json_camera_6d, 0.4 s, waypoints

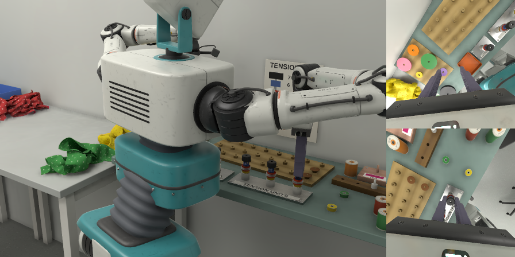R 288 111 1233, 0 94 33, -31 31 -90, 25. L -13 -53 1485, 0 95 32, 23 31 -92, 60. Base. Camera 585, 0 -95 -33
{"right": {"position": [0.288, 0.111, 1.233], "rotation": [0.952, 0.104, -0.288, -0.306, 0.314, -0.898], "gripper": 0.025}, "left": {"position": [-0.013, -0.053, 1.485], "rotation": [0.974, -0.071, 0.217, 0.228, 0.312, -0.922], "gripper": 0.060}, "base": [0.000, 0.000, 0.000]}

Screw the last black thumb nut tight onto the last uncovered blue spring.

{"right": {"position": [0.288, 0.111, 1.234], "rotation": [0.293, 0.312, -0.904, -0.956, 0.097, -0.277], "gripper": 0.014}, "left": {"position": [-0.013, -0.053, 1.485], "rotation": [0.974, -0.071, 0.217, 0.228, 0.312, -0.922], "gripper": 0.060}, "base": [0.000, 0.000, 0.000]}
